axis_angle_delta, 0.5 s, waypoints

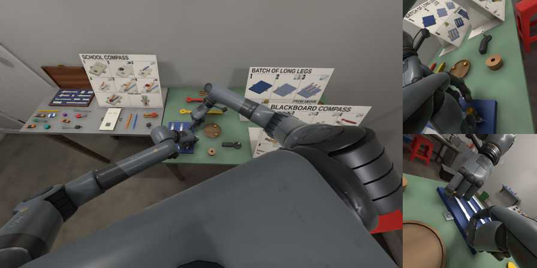R 515 -180 20, -2 15 -99, -12 98 15, 0, tips 35 77 94, 30 110 121, 6 40 65, -13 37 60. L 410 -83 23, 1 1 -100, -22 98 1, 9, tips 17 -29 107, 26 -64 109, 6 -44 73, -13 -41 65. Base. Head -24 61. Camera 109 -25 697, 44 -19 -88, -40 -92 0

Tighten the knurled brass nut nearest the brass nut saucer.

right position: 0.0 -0.1 -0.3; rotation: -1.00 -0.06 0.07 0.5; gripper: 0.0; thumb: 0.0 0.0 0.0; index: 0.1 -0.4 0.1; middle: 0.0 0.0 0.0; ring: 0.0 0.0 0.0
left position: -0.1 -0.3 0.1; rotation: 0.00 0.01 -1.00 53.5; gripper: 0.9; thumb: 0.0 0.0 0.0; index: 0.0 0.0 0.0; middle: 0.0 0.0 0.1; ring: 0.0 0.0 0.2
